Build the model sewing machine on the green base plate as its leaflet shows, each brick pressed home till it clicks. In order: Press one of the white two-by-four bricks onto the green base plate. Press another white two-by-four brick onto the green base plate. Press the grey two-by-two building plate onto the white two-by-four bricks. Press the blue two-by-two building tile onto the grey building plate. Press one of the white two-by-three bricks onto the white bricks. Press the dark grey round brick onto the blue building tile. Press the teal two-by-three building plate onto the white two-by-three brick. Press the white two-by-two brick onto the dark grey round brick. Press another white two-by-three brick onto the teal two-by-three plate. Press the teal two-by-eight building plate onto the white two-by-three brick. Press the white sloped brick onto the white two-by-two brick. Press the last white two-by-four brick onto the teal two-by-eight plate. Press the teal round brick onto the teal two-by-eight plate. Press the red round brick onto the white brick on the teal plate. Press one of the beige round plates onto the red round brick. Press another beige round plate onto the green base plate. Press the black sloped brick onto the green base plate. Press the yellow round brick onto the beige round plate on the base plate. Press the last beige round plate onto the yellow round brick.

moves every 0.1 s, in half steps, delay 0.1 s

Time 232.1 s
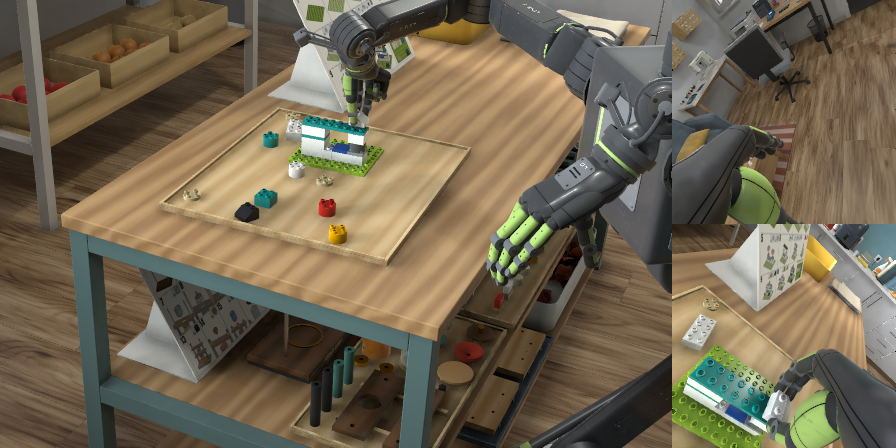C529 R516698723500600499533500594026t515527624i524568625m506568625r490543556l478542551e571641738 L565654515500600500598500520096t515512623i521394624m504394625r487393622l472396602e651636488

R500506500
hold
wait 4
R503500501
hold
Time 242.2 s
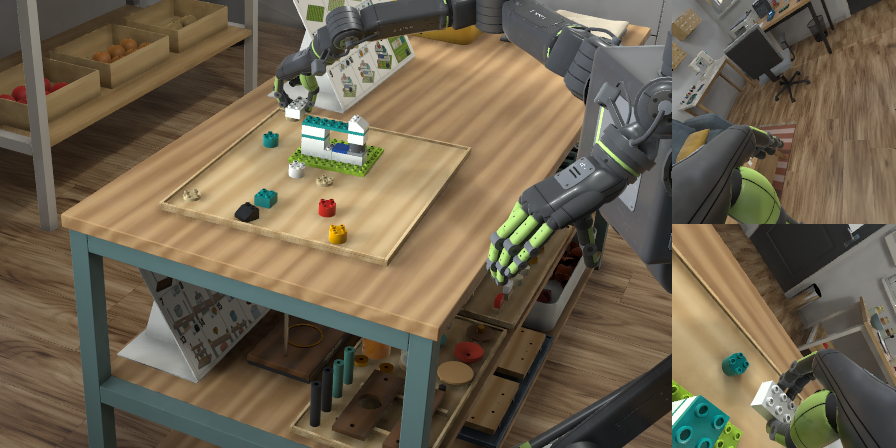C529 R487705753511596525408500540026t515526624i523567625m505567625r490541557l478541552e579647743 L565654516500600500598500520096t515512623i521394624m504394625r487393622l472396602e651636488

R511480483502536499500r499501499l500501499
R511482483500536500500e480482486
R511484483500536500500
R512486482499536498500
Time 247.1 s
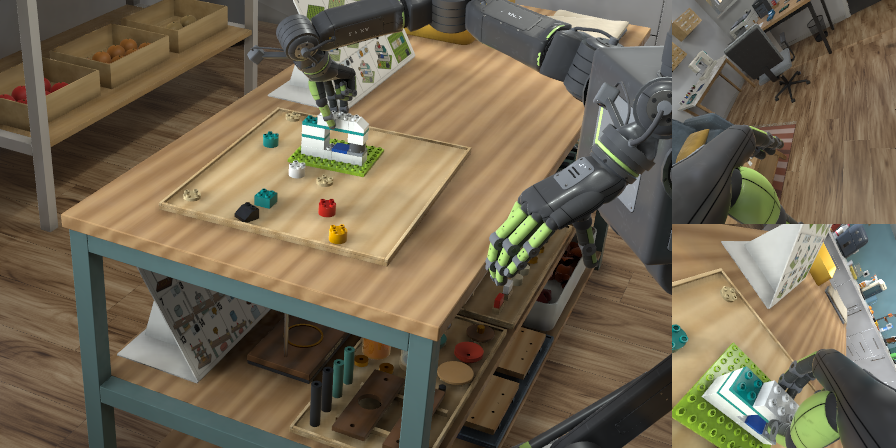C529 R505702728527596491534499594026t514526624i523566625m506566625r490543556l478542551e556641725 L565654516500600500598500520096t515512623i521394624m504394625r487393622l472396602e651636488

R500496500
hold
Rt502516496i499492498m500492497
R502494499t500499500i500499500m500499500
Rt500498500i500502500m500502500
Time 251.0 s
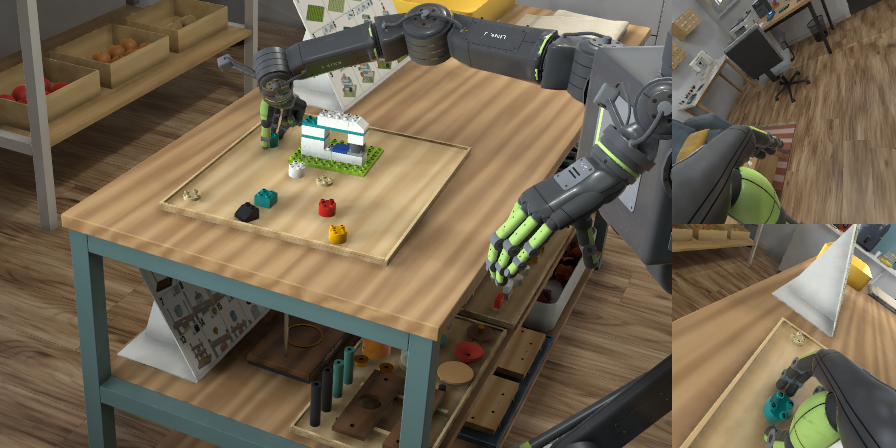C529 R474720742487599505532500595042t515518624i523575625m506575626r490540566l479539559e546653712 L565654515500600500598500520096t515512623i521394624m504394625r487393622l472396602e651636488

Rt500505500i500495500m500494500
hold
Rt500505500i500495500m500494500
Rt500504500i500495500m500494500
Rt500504500i500495500m500494500
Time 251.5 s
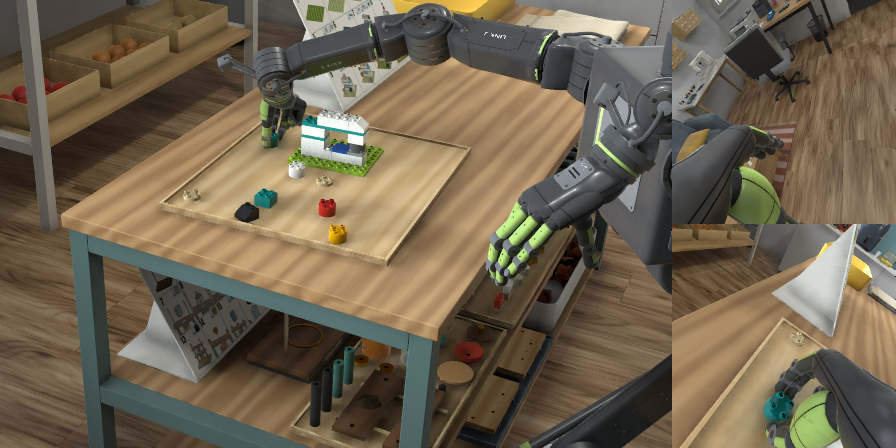C529 R474720742487599505532500595031t515523624i523570625m506569626r490540566l479539559e546653712 L565654515500600500598500520096t515512623i521394624m504394625r487393622l472396602e651636488

Rt500504500i500495500m500494500
Rt500499500i500495500m500500499
Rt501506499i500498499m500496498r500501499
Rt501514497i499496498m500494497r500500497l500500498
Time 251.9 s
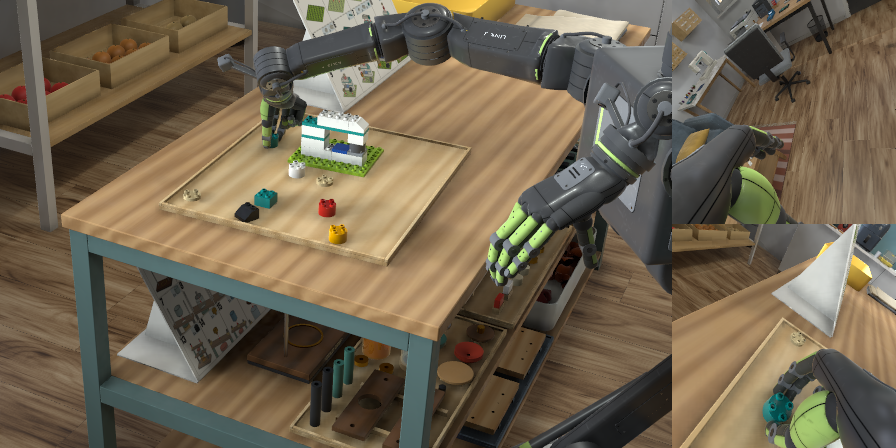C529 R474720742487599505532500595028t515523625i524565626m506565626r490540566l479539559e546653712 L565654515500600500598500520096t515512623i521394624m504394625r487393622l472396602e651636488

Rt502517496i499495498m500493498l501500497
Rt501513497i499495499m500494498r500500497
R502496499i499494499m500493498r500500497l501501497
R502484499500498500500t500512497r500500497
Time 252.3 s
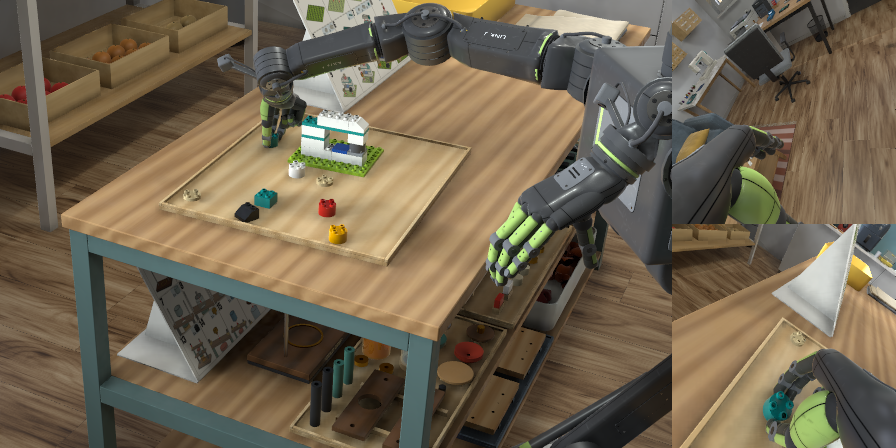C529 R474720742487599505532500595025t515526624i524566625m506565625r490540563l479539557e546653712 L565654515500600500598500520096t515512623i521394624m504394625r487393622l472396602e651636488

R504462500t500513497r500500497l500500498
R514442497498496501500i499493498r500500497l500500498
R527428487498488501500l500500498
R543426479501482502500t501515496m500492497r500501498l500501498
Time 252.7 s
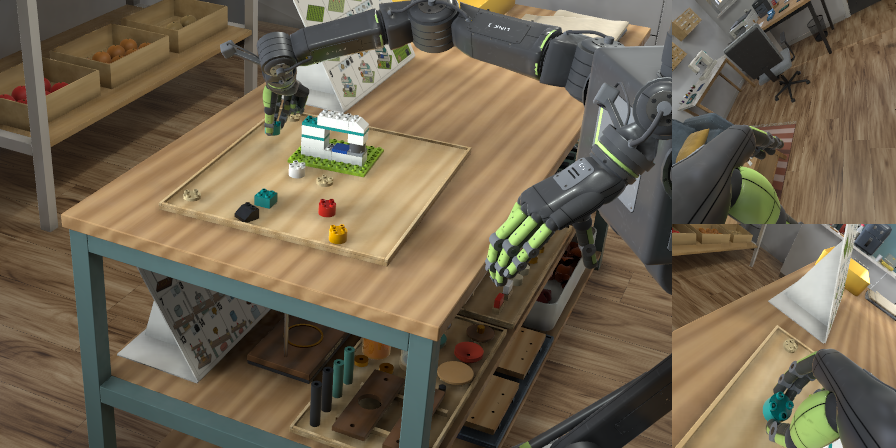C529 R477709741487599503528500596025t515525624i523566625m506565626r490540559l479540553e551645719 L564654515501600500598499520096t515512623i521394624m504394625r487393622l472396602e651636488

R556432474501480502500t501516496i499492498r500501498l500501498
R562444472498480501500t501517495m500491497
R561454470497482499500r500501499l500501499
R552476473499488498500
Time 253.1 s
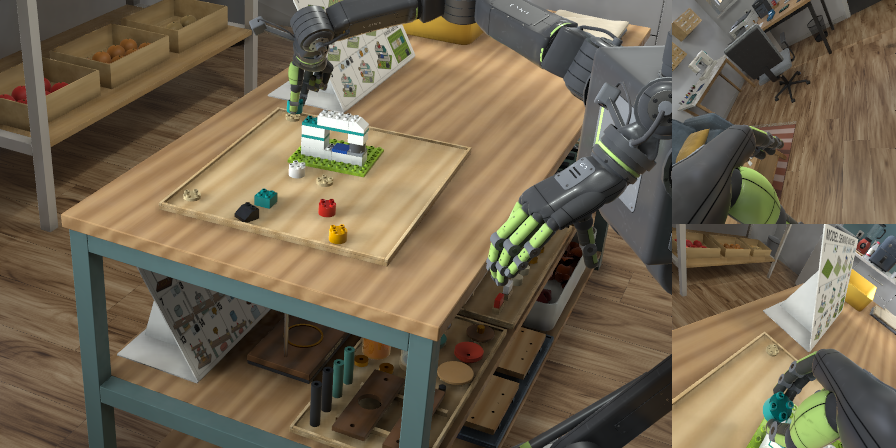C529 R489696734485599501513501599025t515526624i524566625m506565626r490541557l478541551e565638732 L565654516500600500598500520096t515512623i521394624m504394625r487393622l472396602e651636488

R532504483499494498500r499502499
R516516492
R506510498
hold
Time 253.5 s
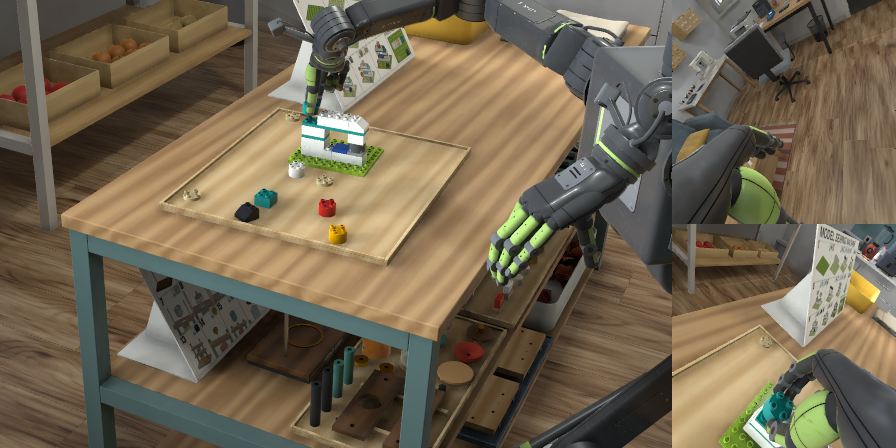C529 R494698732486599501510501599025t515526624i524566625m506565626r490542556l478541551e568639735 L565654515500600500598500520096t515512623i521394624m504394625r487393622l472396602e651636488

hold
hold
R503500497502498495500
R504504494503496490500
R502506495503498492500e490494491
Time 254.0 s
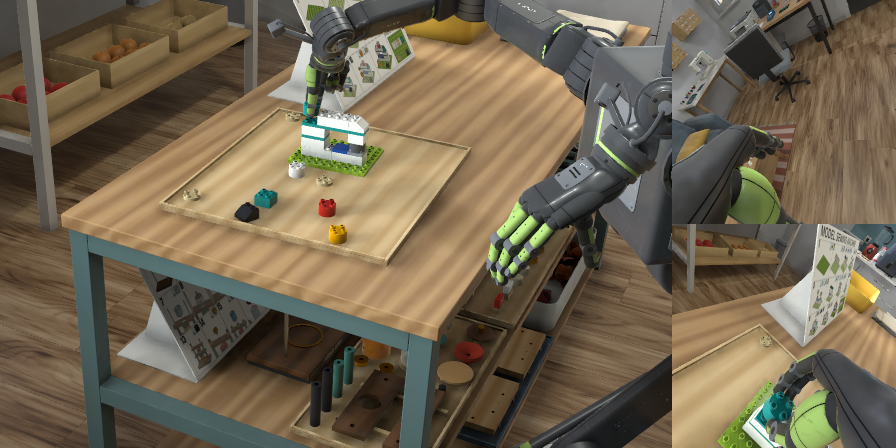C529 R494698732488599501509500600025t515526624i524566625m506565626r490542556l478541551e567639734 L565654516500600500598500520096t515512623i521394624m504394625r487393622l472396602e651636488

R501506497
hold
R503502501
hold
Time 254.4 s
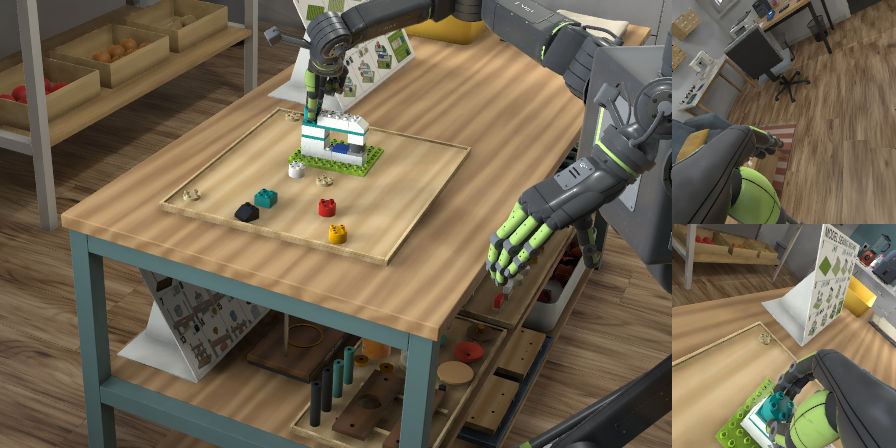C529 R494699731491600502509498600025t515526624i524566625m506565626r490542556l478541551e566639733 L565654515500600500598500520096t515512623i521394624m504394625r487393622l472396602e651636488

hold
hold
R502498499498500501500
R503502501
R501504502
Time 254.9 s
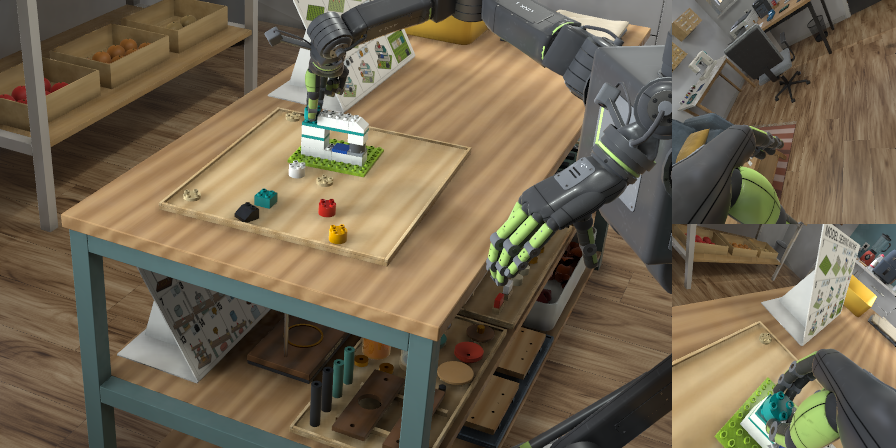C529 R495700731491600502509499600025t515526624i524566625m506565626r490542556l478541551e566639734 L565654515500600500598500520096t515512623i521394624m504394625r487393622l472396602e651636488

R500508500
R500514500
R500520500
R500524500
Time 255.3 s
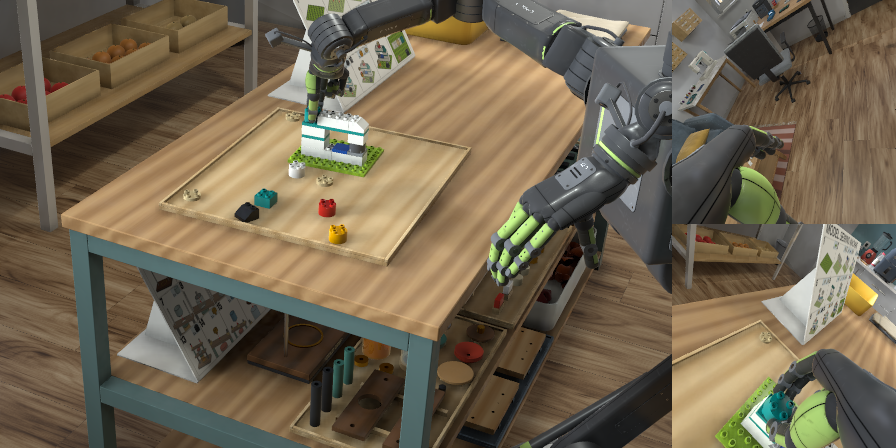C529 R495701731490599502509499600024t515526624i524566625m506565626r490542556l478541551e566639734 L565654515500600500598500520096t515512623i521394624m504394625r487393622l472396602e651636488

R500520500
R500516500
R500506500
R500498500
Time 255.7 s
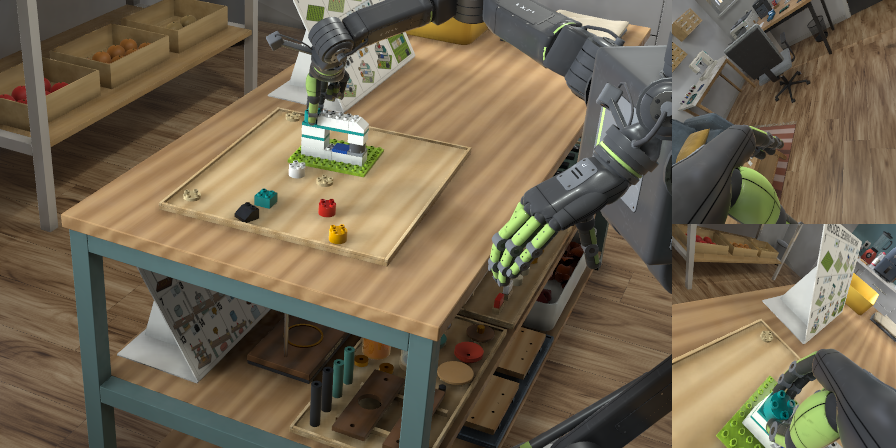C529 R495702731490599502509499600024t515526624i524566625m506565625r490542556l478541551e566640734 L565654515500600500598500520096t515512623i521394624m504394625r487393622l472396602e651636488

R500496500
hold
hold
R502496499t501513497i499493498m500493497
R500494500t500504499i500498499m500498499
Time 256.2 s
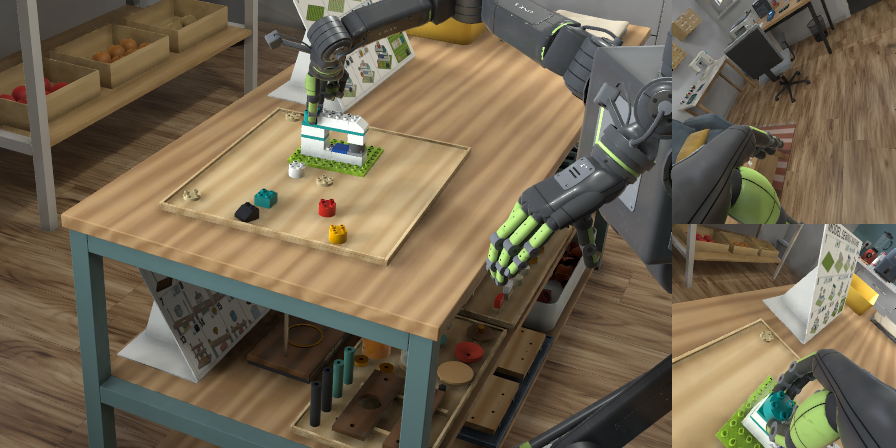C529 R495702731491600502509499600024t515526624i524566625m506565626r490542556l478541551e566640734 L565654515500600500598500520096t515512623i521394624m504394625r487393622l472396602e651636488

Rt500499500i500501500m500501500
Rt500497500i500503500m500503500
Rt500495500i500505500m500505500
Rt500492500i500509500m500510500r500500503l500499501
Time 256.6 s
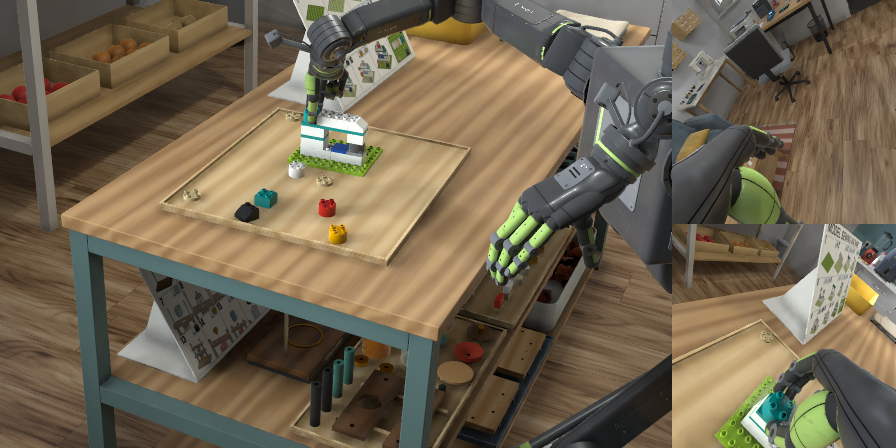C529 R494701731491600502509499600031t515523624i524569625m506568626r490542556l478541551e566639734 L565654515500600500598500520096t515512623i521394624m504394625r487393622l472396602e651636488

Rt500496500i500506500m500508500r500499504l501498505
Rm500504499r500498507l500499504
R502494499r500499504l500499503
R502470499r500501503l500500502
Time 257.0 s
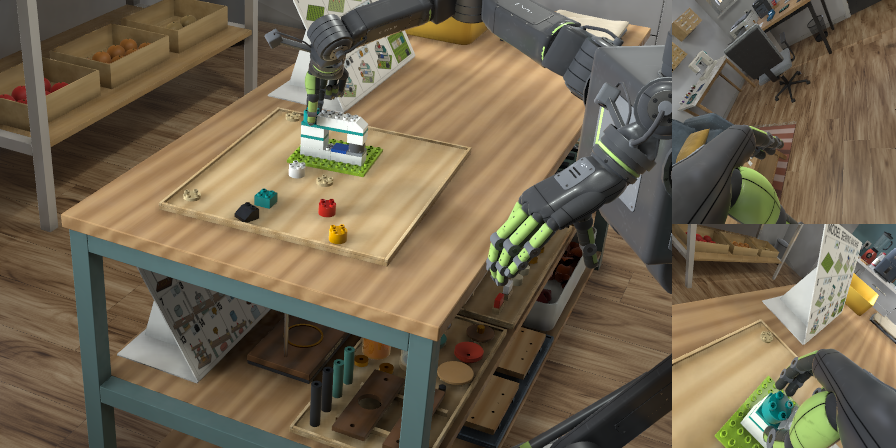C529 R494701731491600502509499600042t515518624i524575625m506575625r490541562l478540555e566639734 L565654515500600500598500520096t515512623i521394624m504394625r487393622l472396602e651636488

R502446495r500500502
R505442470499494498500r500500502l501500502
R510454443501488497500e493474488
R513486424500484496500r500500502l500500502
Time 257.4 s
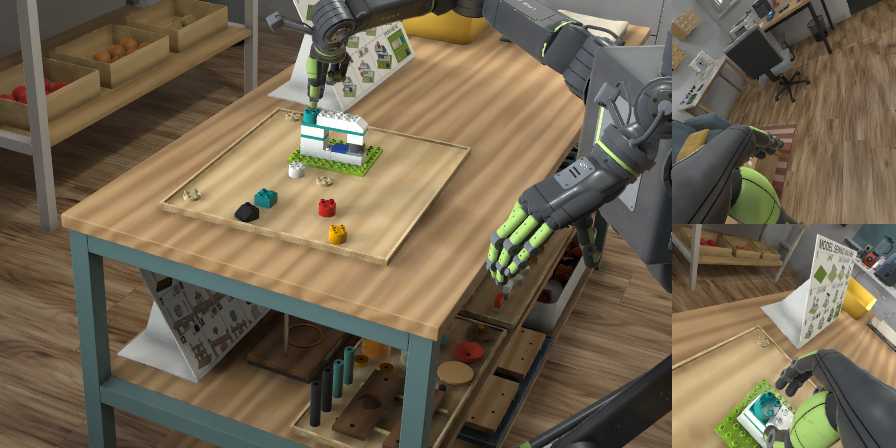C529 R495691727491600501505500600042t515518624i524575625m506575625r490541564l478540557e567637733 L565654516500600500598500520096t515512623i521394624m504394625r487393622l472396602e651636488

R513516413500484496500l500500502
R513532411500482496500r500499501
R512536409498480494500
R513536411498480494500
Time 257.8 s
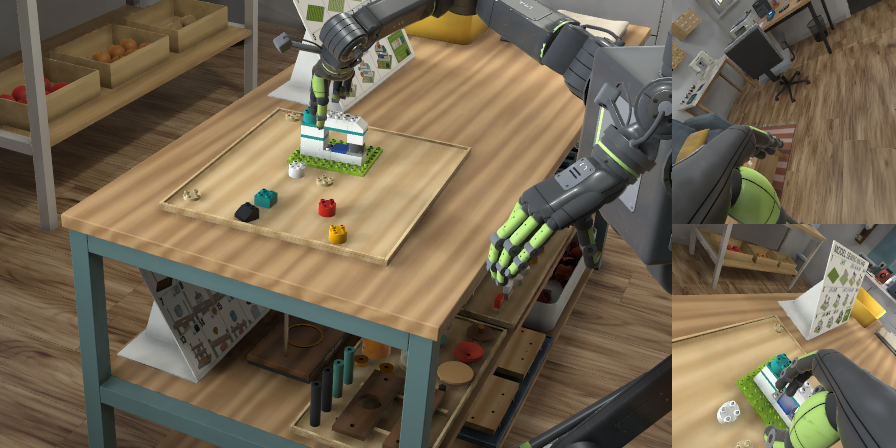C529 R498695707494600501492499600042t515518624i524575625m506575625r490541566l478539559e562634729 L565654515500600500598500520096t515512623i521394624m504394625r487393622l472396602e651636488

R515536412499480496500
R514536411499480496500e464498458
R513536411500482496500e462496453
R513536418500484496500
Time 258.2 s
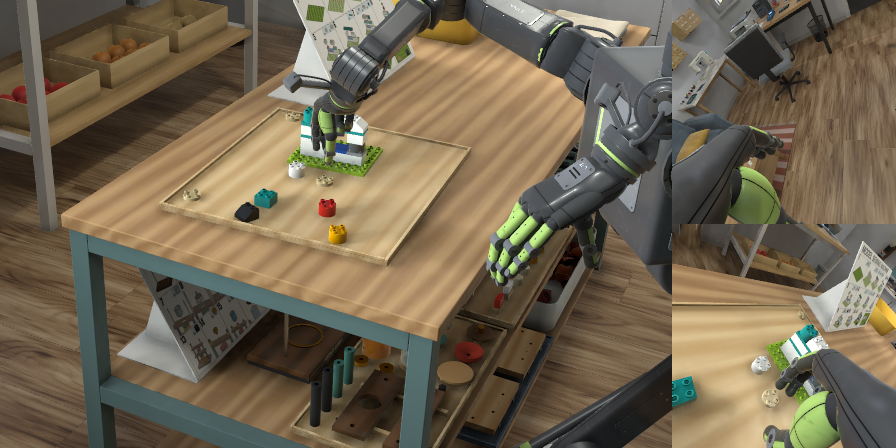C529 R501703687497600500477499597042t515518624i524575625m506575625r490540566l478539560e555635721 L565654515500600500598500520096t515512623i521394624m504394625r487393622l472396602e651636488

R513536424499486496500
R510536443499490496500
R506530466
R503518486498498501500
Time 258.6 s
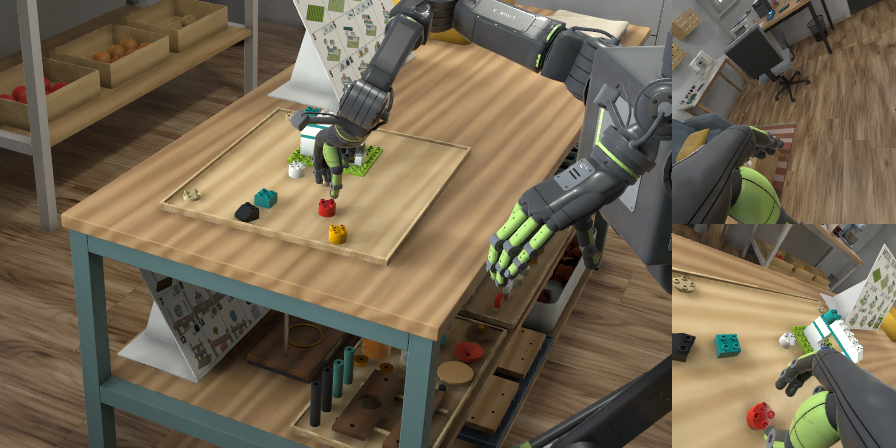C529 R503711672500600500468500595042t515518624i524575625m506575625r490540566l478539560e547637710 L565654515500600500598500520096t515512623i521394624m504394625r487393622l472396602e651636488

hold
hold
hold
hold
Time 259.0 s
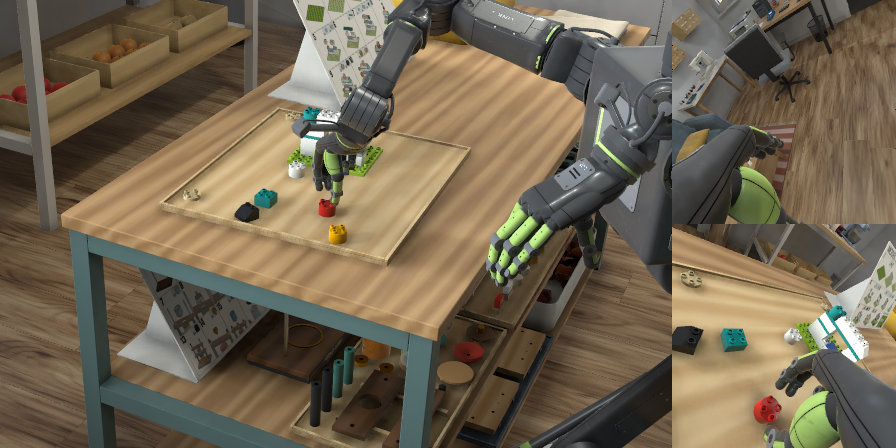C529 R503713671500600500468500595042t515518624i524575625m506575625r490540566l478539560e546638709 L565654515500600500598500520096t515512623i521394624m504394625r487393622l472396602e651636488

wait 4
R500504504
R498512505
R498522505
R499526503
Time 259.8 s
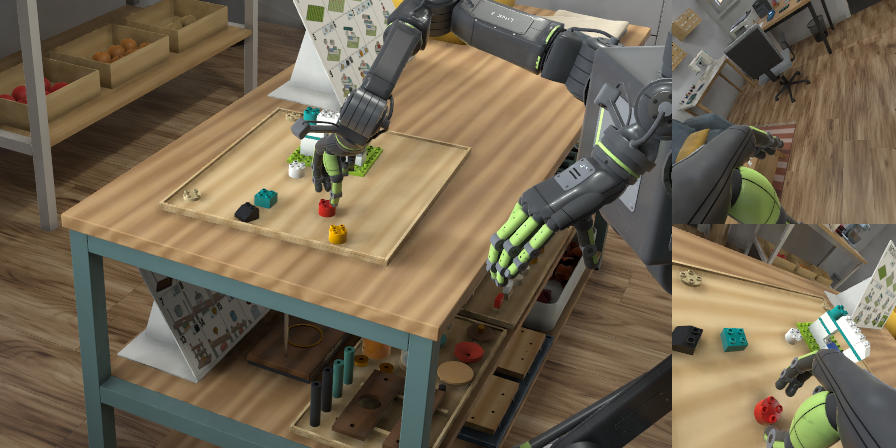C529 R503714672500600500468500595042t515518624i524575625m506575625r490540566l478539560e546638709 L565654515500600500598500520096t515512623i521394624m504394625r487393622l472396602e651636488

R501524502500500500500
R503518501
R503510501
hold
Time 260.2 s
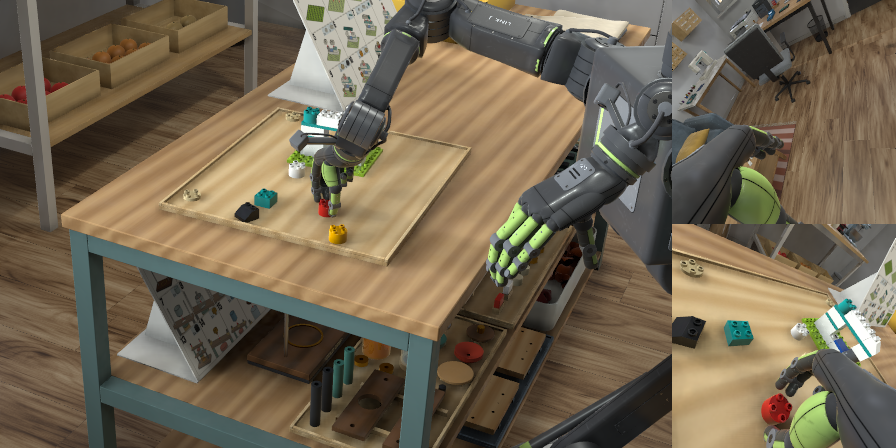C529 R502719672500600500468500595042t515518624i524575625m506575625r490540566l478539560e545641708 L565654515500600500598500520096t515512623i521394624m504394625r487393622l472396602e651636488

R500498500
hold
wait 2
Rt500504500i500495500m500496500
hold
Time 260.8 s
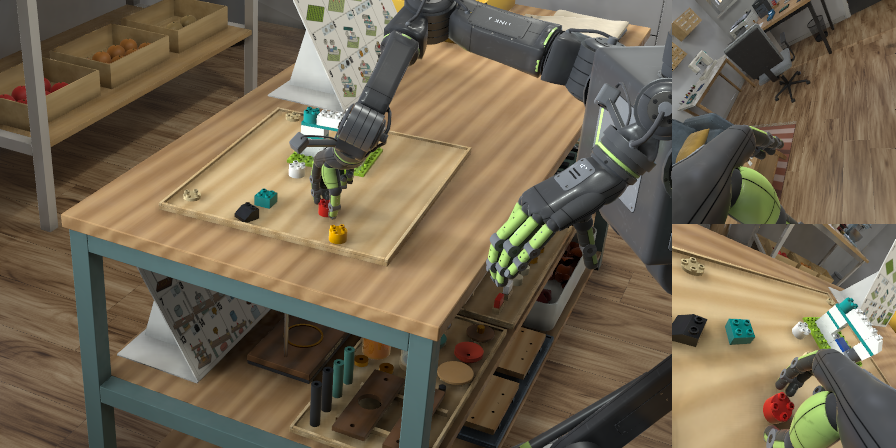C529 R502720672500600500468500595041t515519624i524575625m506575625r490540566l478539560e545641708 L565654515500600500598500520096t515512623i521394624m504394625r487393622l472396602e651636488

Rt500504500i500495500m500496500
Rt500503500i500495500m500496500
Rt500503500i500495500m500496500
Rt500503500i500495500m500496500
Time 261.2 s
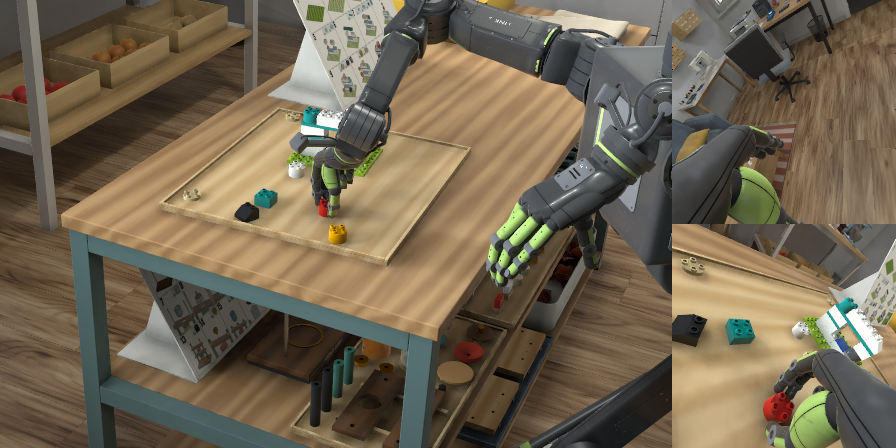C529 R502720672500600500468500595029t515523624i524567625m506569625r490540566l478539560e545641708 L565654515500600500598500520096t515512623i521394624m504394625r487393622l472396602e651636488

Rt500504500i500495500m500496500
Rt500499500i500500499m500496500
Rt500501500i499498499m500501500
Rt501508498i499496499m500498499r500500499l501500499
Rt501515497i499493499m500496498r500500497l501500497
Rt501516496i499492498m500494498
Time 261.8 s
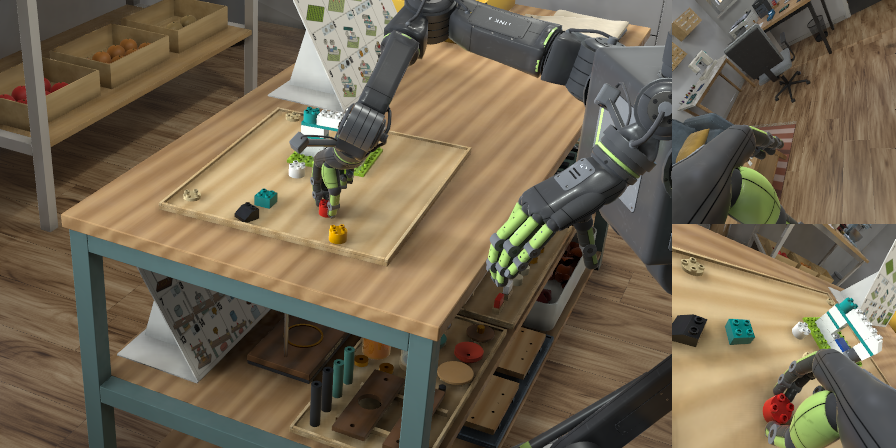C529 R502720672500600500468500595027t515524624i524565625m506566625r490540566l478539559e545641708 L565654515500600500598500520096t515512623i521394624m504394625r487393622l472396602e651636488

Rm500493498r500500497
R501498502i499491498r500500497l501500498
R502486510500502500500t502515497l501501498
R502464523500504500500t502515496r500500497l500501498
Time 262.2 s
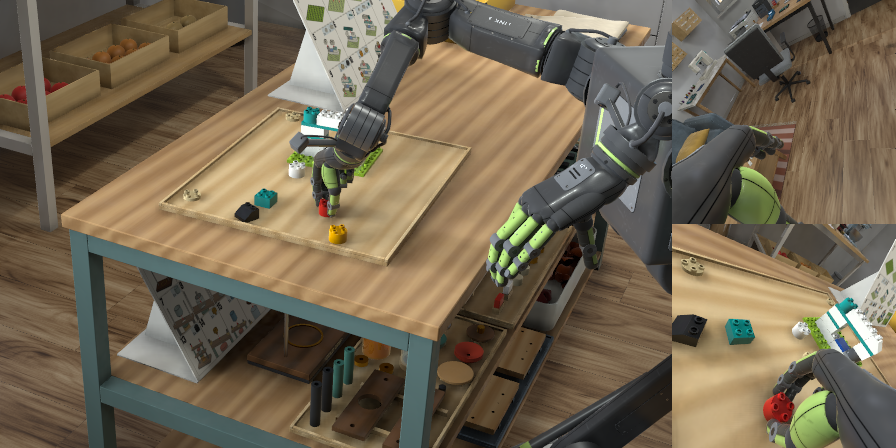C529 R502720672500600500468500595025t515526624i524565625m507566625r490540562l479540556e545641708 L565654515500600500598500520096t515512623i521394624m504394625r487393622l472396602e651636488

R503452546500508500500t502516496m499493497r500501497l500500498
R504448571500514500500i498491497l500500498
R506448586500518500500r500501497l500501498
R505452590500520500500t502517496l500501498e544482552
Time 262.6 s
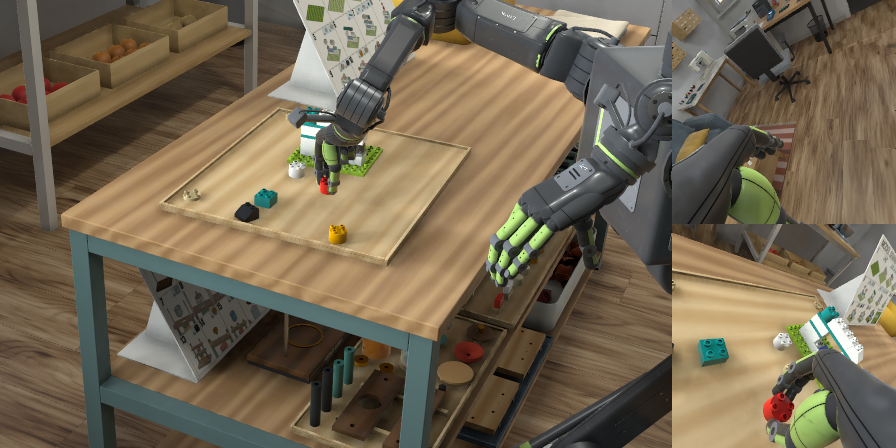C529 R503711681500600500474500597025t515525624i524565626m506565625r490541559l479540553e550638716 L565654515500600500598500520096t515512623i521394624m504394625r487393622l472396602e651636488

R505454590500522500500
R505452590500522500500r500501499l500501499
R505452590502522499500
R505452590502522499500
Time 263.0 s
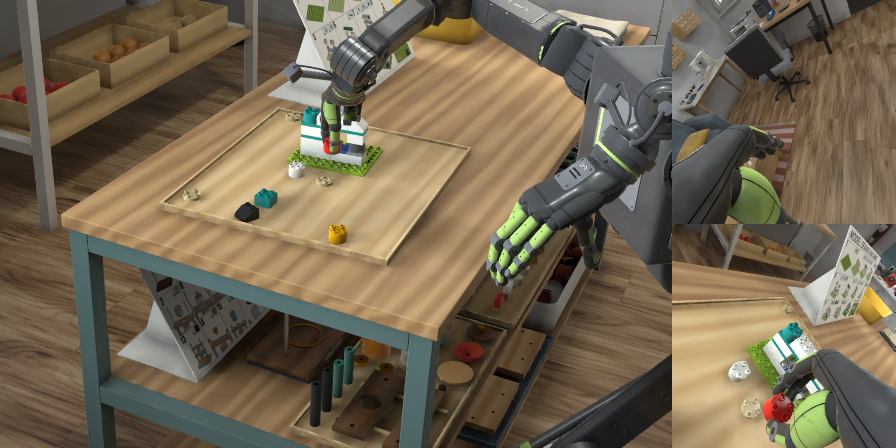C529 R504700701500600499490501599025t515525624i524565625m506565625r490541557l478541552e560635727 L565654515500600500598500520096t515512623i521394624m504394625r487393622l472396602e651636488

R505456588500520500500r499502499
R504460587500516500500
R504480571502512499500
R504506548503508501500
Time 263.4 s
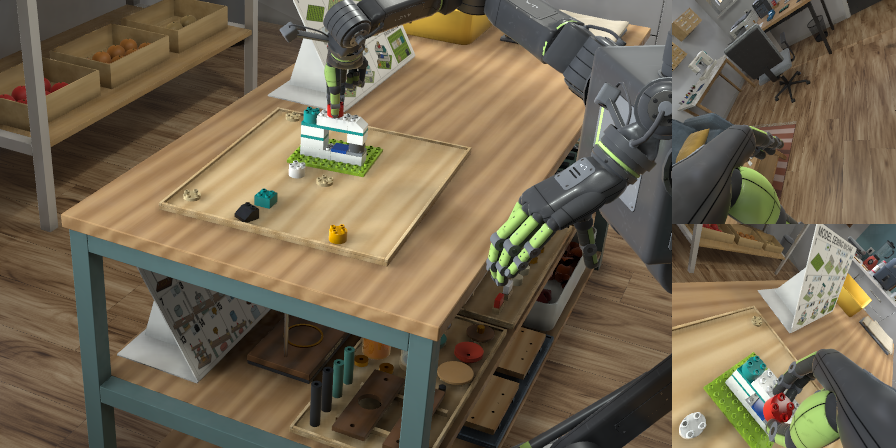C529 R505690723500600499506501600025t515525624i524565625m506565625r490543556l478542551e570636736 L565654516500600500598500520096t515512623i521394624m504394625r487393622l472396602e651636488

R501518525
hold
R500500500500500500500
R501498497
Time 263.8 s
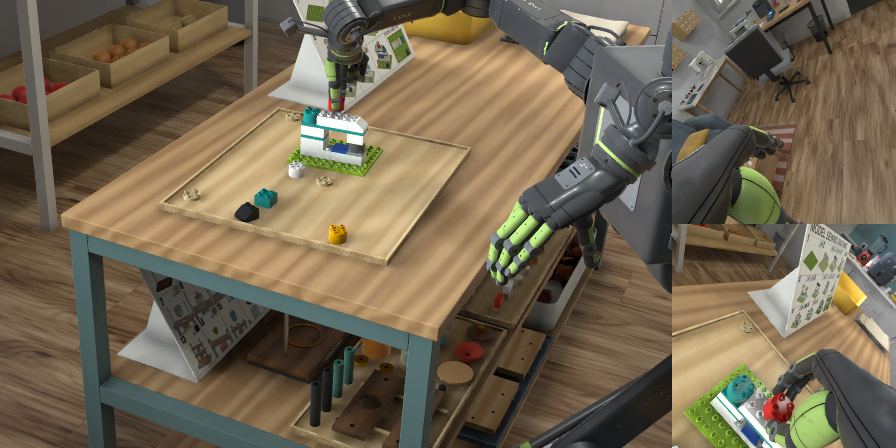C529 R505693728500600499508501600025t515525624i524565625m506565625r489543556l478542551e571638737 L565654516500600500598500520096t515512623i521394624m504394625r487393622l472396602e651636488

hold
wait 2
R499498498
hold
R501498497
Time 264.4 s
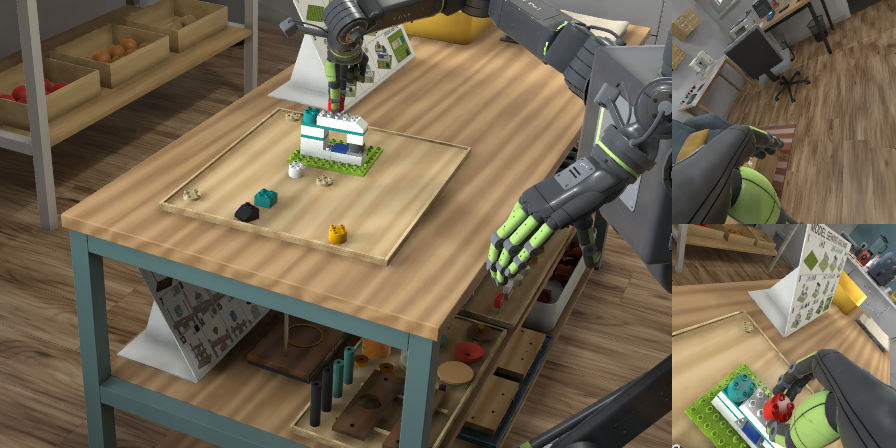C529 R505693728500600499508501600025t515525624i524565625m506565625r489543556l478542551e571638737 L565654516500600500598500520096t515512623i521394624m504394625r487393622l472396602e651636488

hold
hold
R500500500500500504500
R498504501500500506500
R500506500
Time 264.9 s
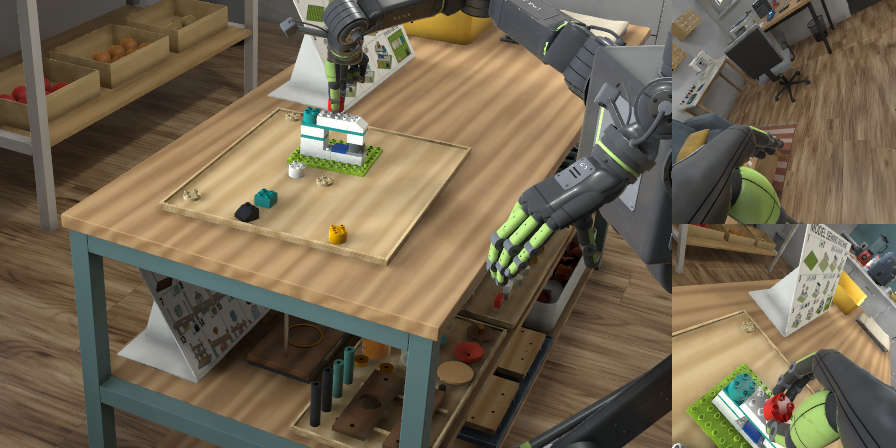C529 R505693727499600499508501600025t515525624i524565625m506565625r489543556l478542551e571638737 L565654515500600500598500520096t515512623i521394624m504394625r487393622l472396602e651636488

R500506500
R500504500
hold
hold
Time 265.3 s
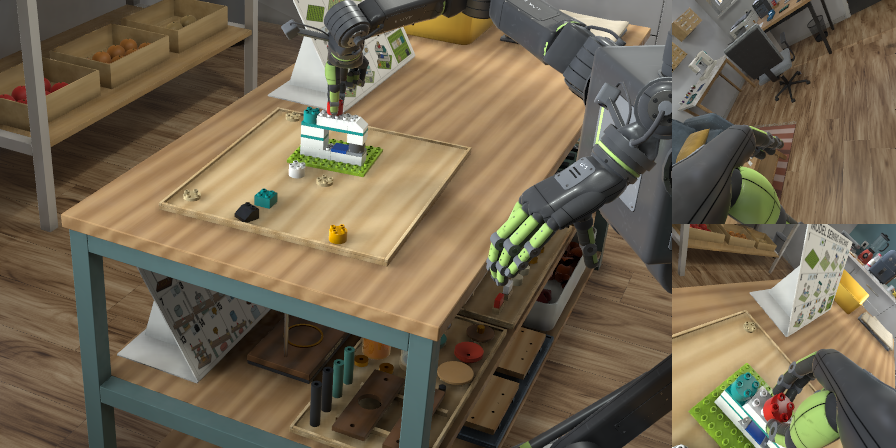C529 R505694727497600500508501600025t515525624i524565625m506565625r489543556l478542551e571638737 L565654515500600500598500520096t515512623i521394624m504394625r487393622l472396602e651636488

hold
R503498501498502501500
hold
R500502500
R500506500
